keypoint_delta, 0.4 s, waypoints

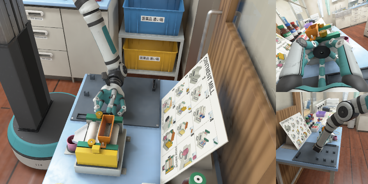R -94 703 662, -11 8 -99, -33 94 11, 43, tips 0 -30 146, 28 -9 146, 17 23 146, -18 25 146, -29 -9 146. Base. Camera 776, 2 66 75, 100 -4 0

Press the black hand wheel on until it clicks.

R501501502502495501499503501t500499500i501500500m500501501r499500501l499500501
